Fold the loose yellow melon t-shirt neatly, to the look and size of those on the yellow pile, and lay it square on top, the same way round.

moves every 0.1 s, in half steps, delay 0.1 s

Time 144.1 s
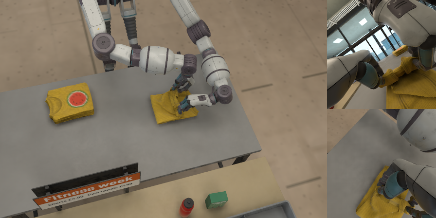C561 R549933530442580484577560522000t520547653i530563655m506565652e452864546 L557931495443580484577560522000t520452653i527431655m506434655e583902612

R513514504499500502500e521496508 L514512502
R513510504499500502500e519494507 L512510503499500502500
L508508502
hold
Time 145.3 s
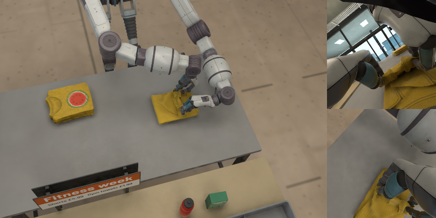C561 R554936531440578483575562521000t520547653i530563655m506565652e459864549 L562934496441579483576562521000t520452653i527431655m506434655e582901612

R515508506499500502500 L515508504499500504500
R513508504499500502500 L513508504
R513508504 L512510503
R512506503498500501500 L512506503499500502500
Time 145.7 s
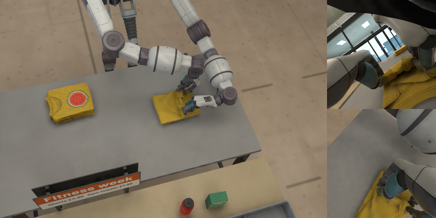C561 R557938532439577483574563521000t520547653i530563655m506565652e463865551 L565936497439577482574564521000t520452653i527431655m506434655e582901611

R510506503 L510506503
R506502502499500502500
L502500501
hold
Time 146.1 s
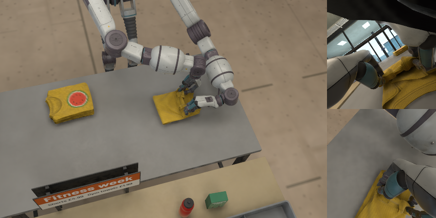C561 R559939533438576482574565521000t520547653i530563655m506565652e466865552 L567937498438577482574564521000t520452653i527431655m506434655e582900611

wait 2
Rt505531487i498477489m501494497 Lt505468486i502522490m501511494
Rt503516494i499492496m500502500 L500498500t503484493i502510495m500501497
R500498500t502496499i499511499m500512501 Lt502505499i503494499m500489499
Rt501487501i499518500m500516502 L500498500t501514500i504488500m499486499
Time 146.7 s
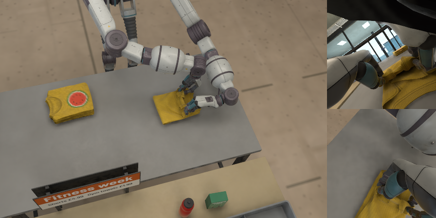C561 R559939533438576482573565521000t520547653i530564655m506566653e466865552 L567937498438577482574564521000t520452653i526431655m506433655e582900611

R500496500t501484501i500521500m500515501 L500498500t501516501i503487500m500486500
Ri500512500m500507501 L500498500t500512501m500492501
R504498501501500496500t500496500i500503499 L502498501501500496500t500504500i500497500m500498500
R505498504503500490500i500498499m500499500 L506498502503500490500
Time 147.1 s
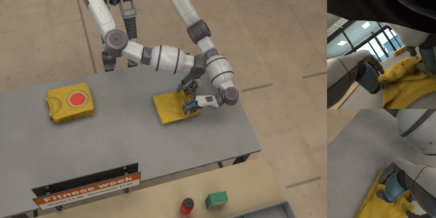C561 R559939533438576482574565521029t521534653i530584655m506583654e466865552 L567937498438577482574564521028t522466653i530418654m506417654e583900611

R506498502503500488500i500498500 L508498502503500488500t500499500m500501500e517490507
R506500502504500487500 L508500502503500488500i500501500e517490505
R508500502504500485500 L510500503504500487500
R510502503504500485500 L510500503504500485500
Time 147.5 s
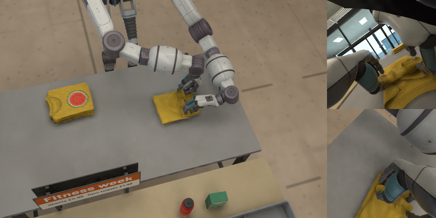C561 R560938533444581484578558522028t521533653i530582654m506582654e462866551 L569937498444581484578558522028t522466653i530418654m506418654e585899612

R512500503505498483500 L510498501505502483500
R512500503505500483500 L512500503505502483500
R512500503506500481500 L513500504505500483500
R513502506506500481500 L515502504506500481500
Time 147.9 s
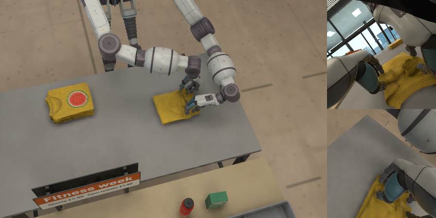C561 R563939534455588487585547524028t521534653i530582654m506582654e457870550 L571937499455588487585547524028t522466653i530418654m506418654e588896613

R513502504505500483500e476514495 L517500505505500483500
R517502505505500483500e482512497 L517500505504500485500
R517502505505500483500 L517500505504500485500
R517500505505500483500 L517498505505500483500
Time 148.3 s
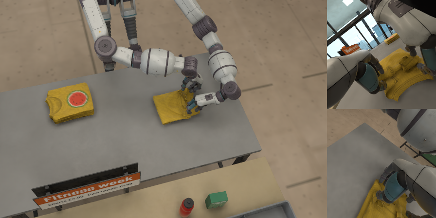C561 R567939535467594490590535526028t521534653i530582654m506582654e453873549 L575938500466594490590535525028t522466653i530418654m506418654e591894614

R515498504505500483500 L515498504505500483500
R513496504504500485500 L515496504504500485500
R512492503504500485500 L513492504504500485500
R510488503504500485500 L512486503504500487500
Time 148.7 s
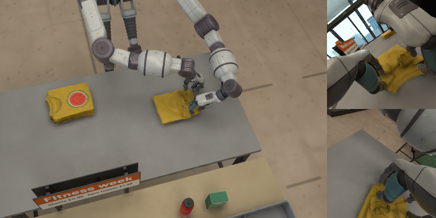C561 R571939536478597493594523527028t521534653i530582654m506582654e449877549 L579938501478597494594523526028t522466653i530418654m506418654e593892615

R506484502503500488500 L508482502503500488500
R506480500503500490500 L506480502503500490500
R506478502503500490500 L504480501504500493500
R501478502504500493500 L504480501502500492500
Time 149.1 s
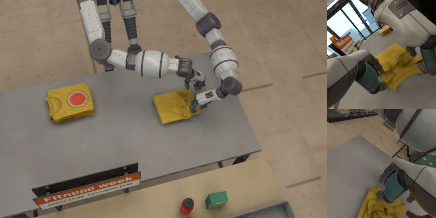C561 R573936537487599496595513527028t521534653i530582654m506582654e446879549 L582934502487599496595513527028t522466653i530418654m506418654e595889615

R500476500504500493500 L502478501502500492500
R500476500502500494500 L500476500502500492500
R498480499502500494500 L498478499502500494500
R498480499502500494500 L500480500502500494500
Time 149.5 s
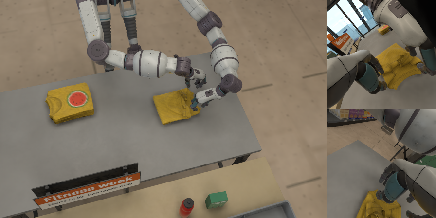C561 R574931537493600498596508527028t521534653i530582654m506582654e444879548 L582929502493600498596508527028t522466653i530418654m506418654e596887615

R498482499502500494500e490494493 L500484500
R502484501 L501484498501500496500
R500490500501500498500 L500490500e505488497
R500496500 Le504490499
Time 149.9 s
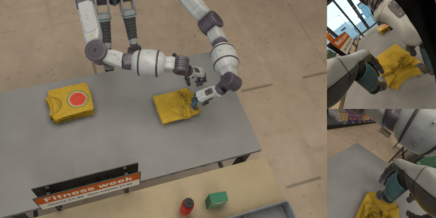C561 R574927537496600498596504527028t521534653i530582654m506582654e442878547 L582926502496600499596504527028t522466653i530418654m506418654e597885614

L500500500
hold
hold
hold
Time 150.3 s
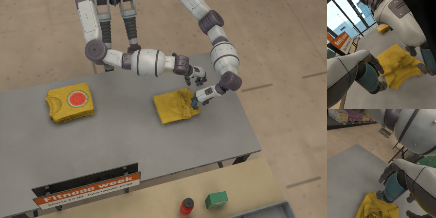C561 R574927537497600499596504527028t521534653i530582654m506582654e442878547 L582925502497600499596503527028t522466653i530418654m506418654e598884615

R494498498501500496500t500496500i500505500m500505500 L492498500501500496500t500504500i500496500m500496500
R489496495502500494500t500492500i500508500m500508500 L485496500502500494500t500507500i500492500m500492500
R484494491502500492500t500489500i500511500m500511500 L480492498502500492500t500510500i500489500m500490500
R484494491502500492500t500489500i500511500m500511500 L480492498502500492500t500511500i500489500m500489500
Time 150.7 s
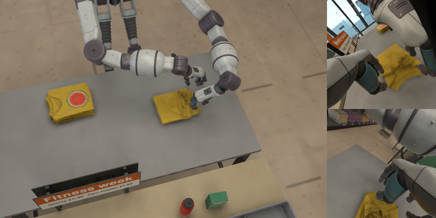C561 R573926537499600499596501527036t521530653i530586654m506586654e439879547 L581925502499600500596501527034t521469653i530415654m506414654e598884614

R482496491503500490500t500489500i500511500m500511500 L478492498503500490500t500512500i500489500m500489500
R480494490503500490500t500489500i500511500m500511500 L476494497503500490500t500512500i500489500m500489500
R480494490503500488500t500488500i500511500m500511500 L474492497503502490500t500512500i500489500m500489500
R479494488503500488500t500490500i500509500m500509500 L471494498503500488500t500510500i500490500m500490500
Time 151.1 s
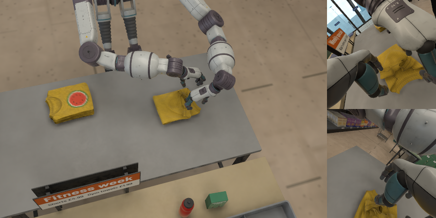C561 R569925535506600501596494527063t521517653i530600654m506600654e433882547 L577923502506600501596494527062t521483653i530400654m506400655e597883613

R477496487505500489500 L471494498503500488500i500494500
R477496487506500487500 L471494498503500488500
R478498490504500487500 L473494499504500487500
R480500490504500487500 L473496499506500487500
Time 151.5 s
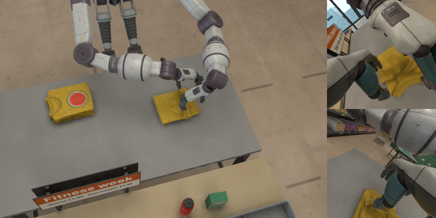C561 R565923532515599504595485527081t521507653i530609654m506609654e425886547 L571922502514599504595485527081t521493653i530391654m506391655e596882611

R480502490504500487500 L474500497506500487500
R480506490506500487500 L476504497504500487500
R482508491504500487500 L478506498504500487500
R485510494504500487500 L480506496504502487500
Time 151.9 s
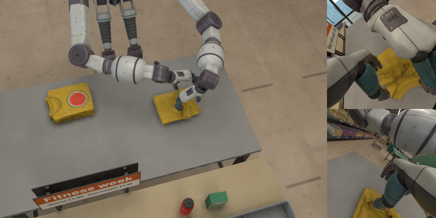C561 R561924531524597507593475526082t521507653i530609654m506609654e419892549 L566922501524597507593475526081t521493653i530391654m506391655e594881608

R487514496503500488500 L484510497503502488500
R487516494503500490500e481520509 L486514498503500490500
R491518495502500492500e486514506 L490516499502500494500
R494520498 L492518500501500496500
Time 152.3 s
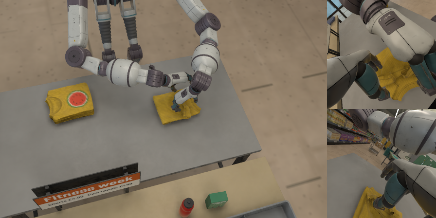C561 R558926529533594509590466526082t521507653i530609654m506609654e414897552 L562924501533594509591466525081t521493653i530391654m506391655e591881605

R496520499501500498500 L496518499
R498520499501500498500 L498518499501500498500
R498520499 L498516499
R498518499501500498500 L498516499501500498500
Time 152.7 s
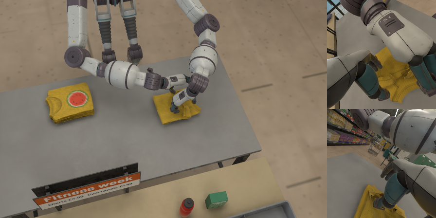C561 R557930529535593510590464525082t521507653i530609654m506609654e412900554 L561928501535593510590464525081t521493653i530391654m506391655e590882605

R498516499 L498514499
R498514499501500498500 L498512499
hold
L500502500
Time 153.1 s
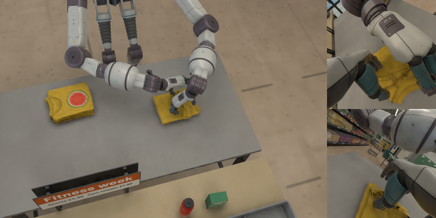C561 R557934529536593510589462525082t521507653i530609654m506609654e412902555 L561931501536593510589463525081t521493653i530391654m506391655e589883605

R500500500
hold
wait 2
R504502501 L502502501
R506504502 L506504502501500498500e506494502
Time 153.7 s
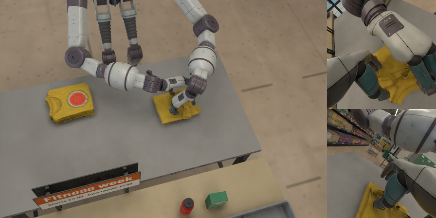C561 R557934529536593510589462525082t521507653i530609654m506609654e412902555 L561931501536593510590463525081t521493653i530391654m506391655e589883605

R510506503 L510506503
R510504503 L512504503
R512504503 L512504503
R512504503 L513504504
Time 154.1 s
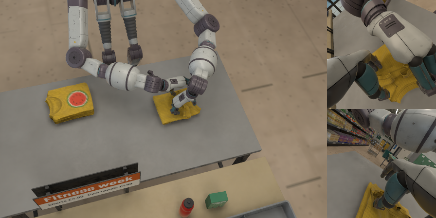C561 R559935530536593510589462525082t521507653i530609654m506609654e413903556 L563932501536592511589462525081t521493653i530391654m506391655e590883605

R513504504 L513504504
R513504504 L515504504498498499500
R517502505 L515502504
R519500506 L519500507500500500500
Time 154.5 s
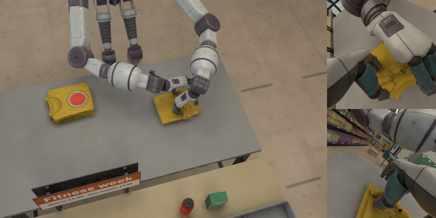C561 R561936530536593510589462525082t521507653i530609654m506609654e416903556 L566933502536593510589462525081t521493653i530391654m506391655e592883607

R521498506 L520498510
R519496506 L522496510
R521492508 L523494509
R523490509 L523492509
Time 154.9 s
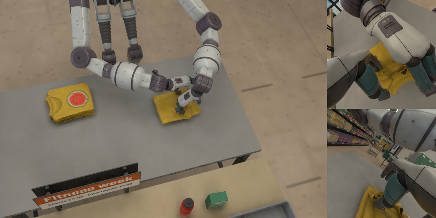C561 R566936531536593510589462525082t521507653i530609654m506609654e420903556 L570932504536593510589462525081t521493653i530391654m506391655e594883609

R523488509 L523490509
R521488508e516486494 L524488509
R521488508e516486494 L524486509
R519486507e518492497 L522486510
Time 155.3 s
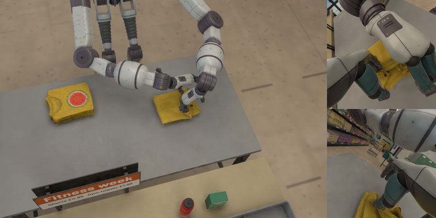C561 R570933533536593510589462525082t521507653i530609654m506609654e424901555 L575930505537593510589462525081t521493653i530391654m506391655e596882611

R521490508e517496499 L522490510
R521490508 L524492509
R521496508 L524496509
R521500508 L524502511
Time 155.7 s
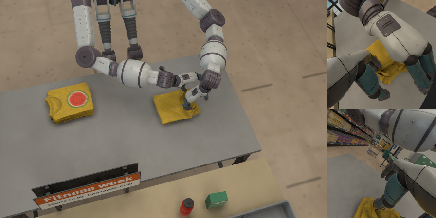C561 R575931535536593510589462525082t521507653i530609654m506609654e427900555 L580928508536593510589462525081t521493653i530391654m506391655e599880613

R523504509 L522506510
R523508509 L523508509
R519512507 L521512508
R517512507 L519514507
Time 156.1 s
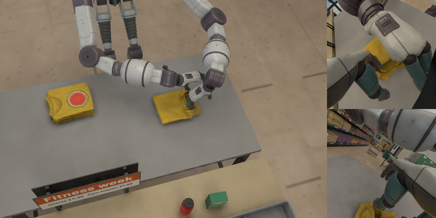C561 R579932537536593510589462525082t521507653i530609654m506609654e432900556 L585929510536593510589462525081t521493653i530391654m506391655e601880616

R515512506500500500500 L519516507
R513514504 L517516507
R513514504 L515516506
R513512504 L513514506
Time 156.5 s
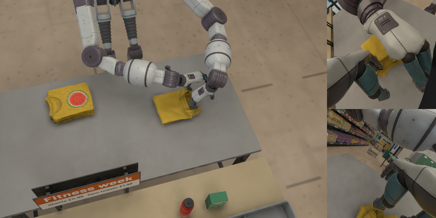C561 R583935538536593510589462525082t521507653i530609654m506609654e435901557 L589932511536593510589462525081t521493653i530391654m506391655e602881618

R513510504499500502500 L513510504499500502500
R512510503499500504500 L513508504499500504500
R513506504499500504500 L513506504
R513502504 L513504504499500504500
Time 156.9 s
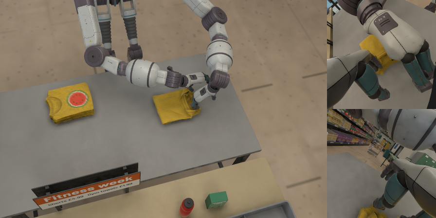C561 R585937539535593510590464526082t521507653i530609654m506609654e438901558 L592934512535593510590463525081t521493653i530391654m506391655e603882619

R512498503499500504500 L512498503499500504500
R510496503498500506500 L512494503499500504500
R510490503498500506500 L510492503498500506500
R509490505498500506500 L510490503498500506500
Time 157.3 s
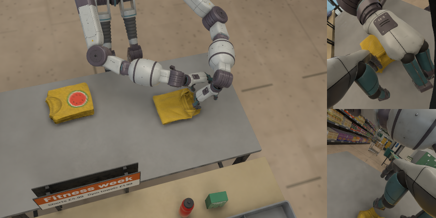C561 R588937539532594509591467526082t521507653i530609654m506609654e441899558 L594934513533594509590466526081t521493653i530391654m506391655e603882621

R509486505498500508500 L508486502498500508500
R508484502498500508500 L508484502498500508500
R508482502498500506500 L508484502498500506500
R508486502498500506500 L506486502498500506500
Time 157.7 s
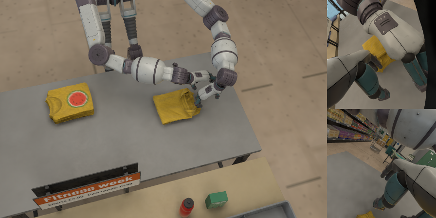C561 R590934540527596508592472526082t521507653i530609654m506609654e444895556 L596932513528596508592471526081t521493653i530391654m506391655e605881622

R506486502498500506500e507478490 L506486502498500506500e509490505
R504488501499500504500 L506488502499500504500
R502492501 L504492501
R500496500499500502500
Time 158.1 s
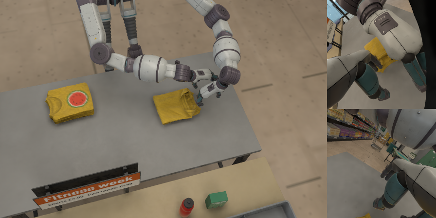C561 R591931540524597507593475526082t521507653i530609654m506609654e446891554 L597929514524597507593475526081t521493653i530391654m506391655e606880623

hold
hold
R492496498t500504500i500498500m500498500 L494496498t500497500i500502500m500502500
R482492497499500502500t500507500i500494500m500495500 L488494499t500494500i500506500m500505500
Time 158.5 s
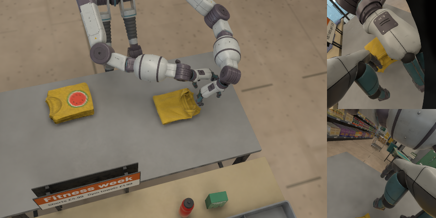C561 R591931540523597507593476527082t521507653i530609654m506609654e447890554 L597928514524597507593475526081t521493653i530391654m506391655e606880623

R473488494499500504500 L482492497t500490500i500509500m500509500
R471486494498500506500t500506500i500495500m500495500 L480490498499500502500t500489500i500511500m500510500
R469486493498500506500t500504500i500495500m500495500 L478490498t500489500i500511500m500511500
R467486492498500506500t500500501i500499500m500499500 L478490498t500490500i500511500m500511500
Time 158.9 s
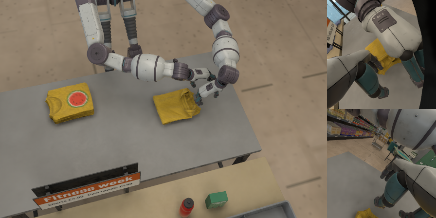C561 R586929539520598506594479527070t521514653i530603654m506604654e442889552 L594927513524597506593476526064t521484653i530400654m506399655e606880622

R463486491498500506500t500506500i500495500m500498500 L476490497t500491500i500511500m500511500
R459484490498500506500t500501500i500499500 L474488497t500491500i500511500m500511500
R457486490498500506500t500503500i500497500m500498500e465482484 L470490496t500491500i500511500m500511500
R455486489498500508500t500499500i500501500m500498500 L468490495t500490500i500511500m500511500
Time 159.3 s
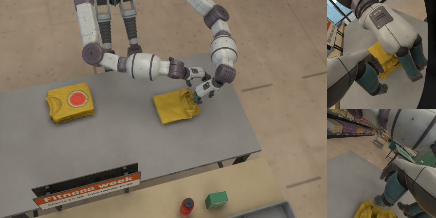C561 R578926537517599504595483527062t521518653i530598654m506601654e436887549 L589924513523597506593476526039t522472653i530414654m506413655e605880622

R451488488500500508500 L468492495t500490500i500511500m500511500
R449490488500500506500 L468494495499500502500t500489500i500505500m500506500
R448492487498500506500 L466496494t500496500i500505500m500506500
R446492486498500506500 L464496494t500496500
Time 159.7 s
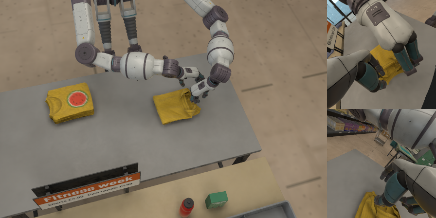C561 R567923535512599503596488527062t521517653i530599654m506599654e428884546 L582923512523597506593476527014t522460653i530426655m506426655e604881620

R446496486500500506500 L462498493t500498499i500503499m500502499
R444498486500500506500e455488491 L462498493t500492497i500506498m500503498
R442500485498500506500 L462502493501500502500t499500500i500500501m500500499
R440502483498500506500 L462502493t500497500i500501500m500501500
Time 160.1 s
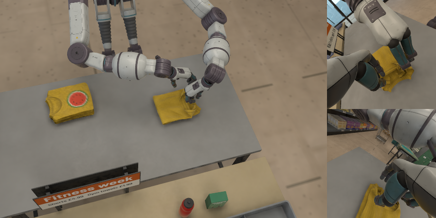C561 R555922532508600502596492526062t521517653i530599654m506599654e418883545 L574922511523597506594477527005t522455652i530430654m506429654e602882618

R440506485500498506500 L464506494499500502500t501494499i500503499m500502500
R442506485500498506500 L464506494t500500501i500499500m500499501
R444506486498500506500 L464508494i500497501
R444508484498500506500 L466508494
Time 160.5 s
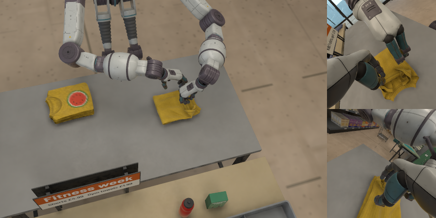C561 R542923529504600501596496527062t521517653i530599654m506599654e408882544 L566923509521597506594478527000t522451652i530433654m506431654e599884616

R442510483498500506500e456492500 L470510496t500502500
R444512484e456492502 L470510496499500502500
R448512485501500502500e457498504 L470510496
R450512486e458502507 L472510496
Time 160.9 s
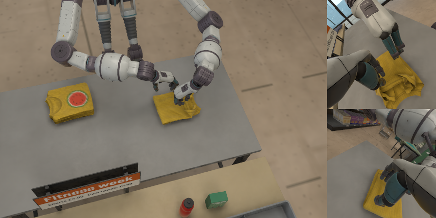C561 R530925525501600499596499527062t521517653i530599654m506599654e398881545 L559925508521598506594478527006t521455653i530429655m506429654e596886614

R453512484e460502507 L476510497
R456510485 L478508496
R460512488 L480510496499500502500
R463510489 L480510496
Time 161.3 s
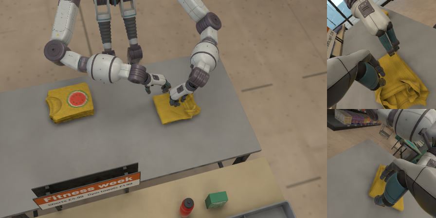C561 R519927522501600500596499527062t521517653i530599654m506599654e389881546 L553927507521598506594479527006t521455653i530429655m506429654e594887613

R465508490 L482508497
R471508492 L485506500
R483506495 L492504500
Le504496499
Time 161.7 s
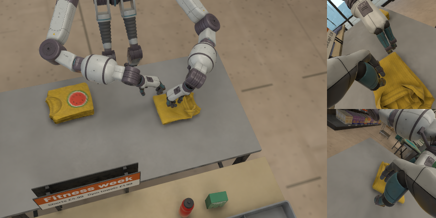C561 R512929520501600500596499527062t521517653i530599654m506599654e383882548 L549929507520598506594479527006t521455653i530429655m506429654e593889612

hold
hold
hold
hold
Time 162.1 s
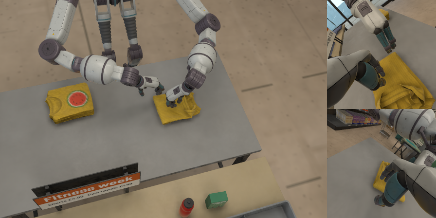C561 R511929520500600500596500527062t521517653i530599654m506599654e382883548 L549929507520598506594479527006t521455653i530429655m506429654e593888612

hold
L498500499
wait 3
L502502501
L501506502499500502500
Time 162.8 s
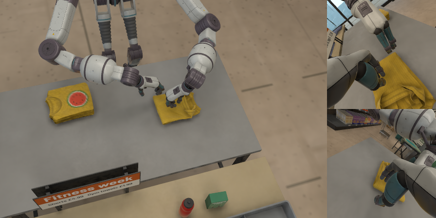C561 R511929520500600500596500527062t521517653i530599654m506599654e383883548 L549929507520598506594479527006t521455653i530429655m506429654e593888612

L503510505499500504500
L502510507499500504500
L502510507499500504500
L503510505
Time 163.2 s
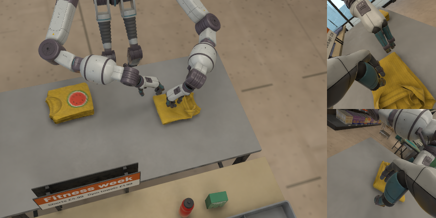C561 R511929520500600500596500527062t521517653i530599654m506599654e383883548 L549931507518598505595481527006t521455653i530429655m506429654e594889614

L503510505499500502500
L503510505499500504500
L503510505
L503510505499500504500
